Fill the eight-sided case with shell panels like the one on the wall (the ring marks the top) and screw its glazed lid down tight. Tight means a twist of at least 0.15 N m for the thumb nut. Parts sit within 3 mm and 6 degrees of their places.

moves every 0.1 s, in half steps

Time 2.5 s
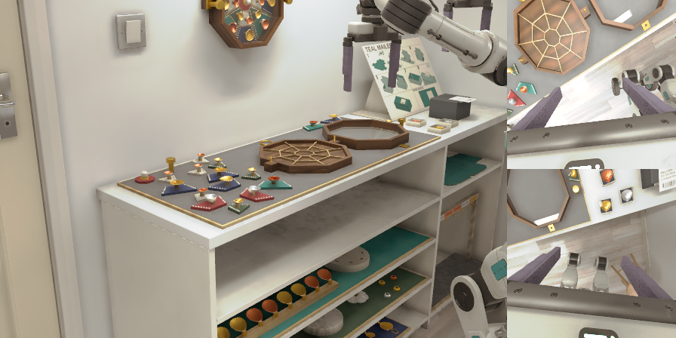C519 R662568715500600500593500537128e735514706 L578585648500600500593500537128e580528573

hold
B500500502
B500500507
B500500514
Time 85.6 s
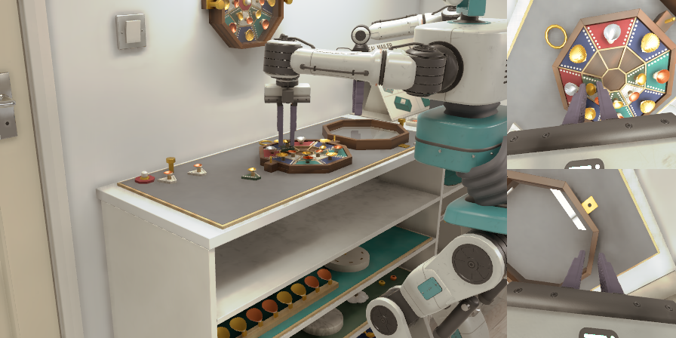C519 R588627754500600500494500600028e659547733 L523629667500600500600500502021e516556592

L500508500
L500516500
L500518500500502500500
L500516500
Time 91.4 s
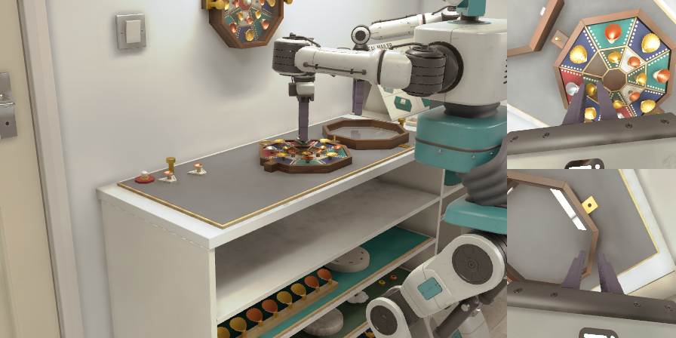C519 R588627754500600500494500600028e659547733 L536629681500600500502500400021e522557607

hold
hold
L498508499
L498516499
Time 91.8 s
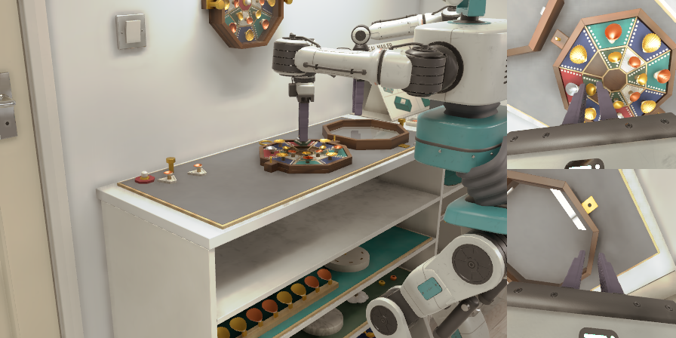C519 R588627754500600500494500600028e659548733 L536630681500600500502500400021e522557607

L498520499
L498518499
L500514500
L500510500500500500510
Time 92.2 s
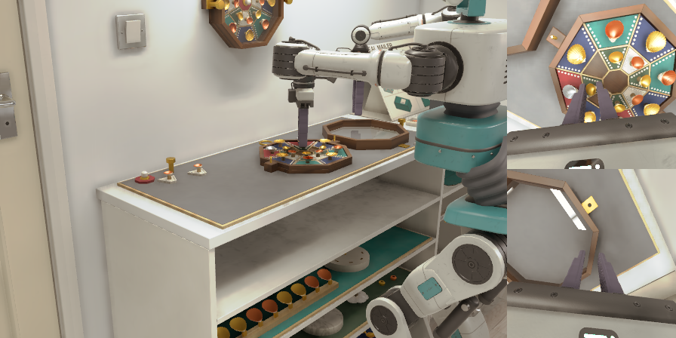C519 R588627754500600500494500600028e659548733 L536633681500600500502500400021e522559607

L500504500500500500506
hold
hold
hold
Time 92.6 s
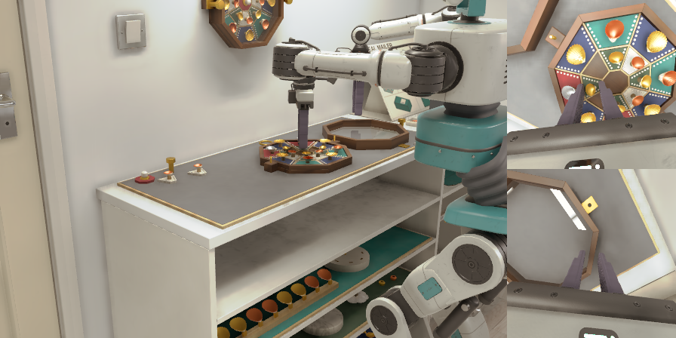C519 R588627754500600500494500600028e659548733 L536634680500600500502500400030e522559607

hold
hold
L500488500
L500476500
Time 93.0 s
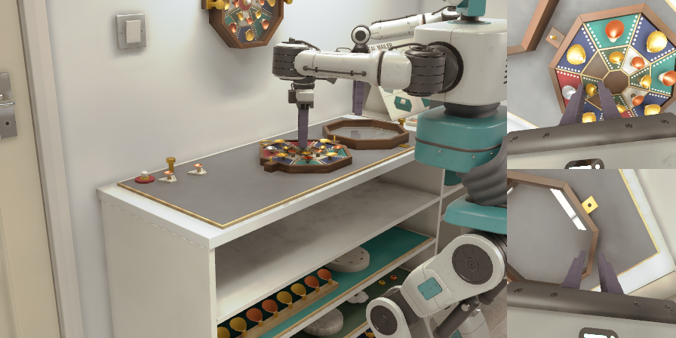C519 R588627754500600500494500600028e659548733 L536634681500600500502500400027e522559607

L500476500
L497482498500498500500
L480490487500494500500
L460496477500488500505e488492473
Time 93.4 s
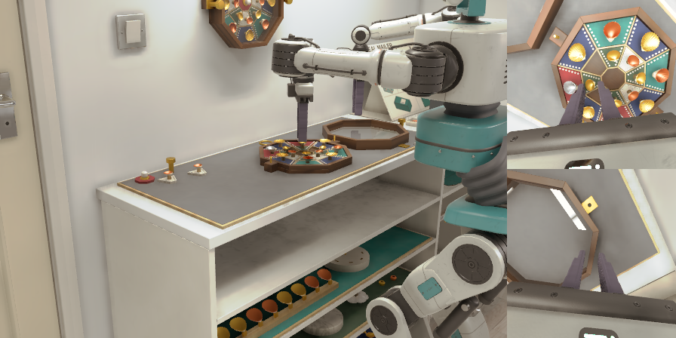C519 R588627754500600500494500600028e659548733 L534629679500600500504500400027e521557605

L430500460500478500500e481492453
L404500442500472500500e476500436
L386502431500468500500e477502427
L377502427500464500500e482500431
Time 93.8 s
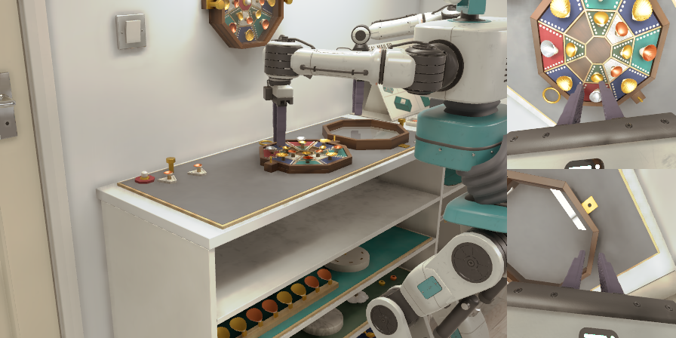C519 R588627754500600500494500600028e659547733 L514629668500600500524500403032e516556593

L376500426500462500500e486504442
L376498426500462500500e491502453
L376500426499464502500e495502464
L377500427499464502500e497504478
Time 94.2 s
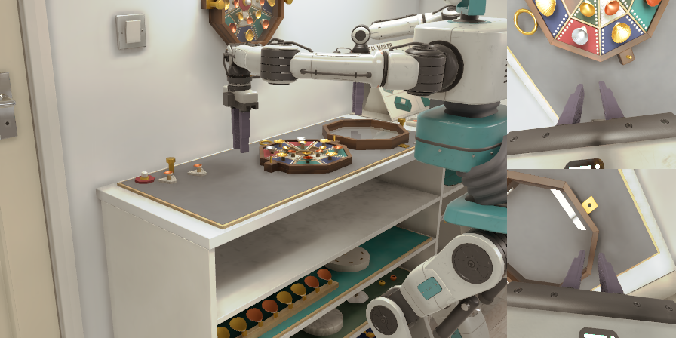C519 R588627754500600500494500600028e659547733 L486629651500600500551500414032e514557581

L384500432499464502500e498506496
L394500437499468502500e500502510
L419502454499478502500
L449504471500486503500
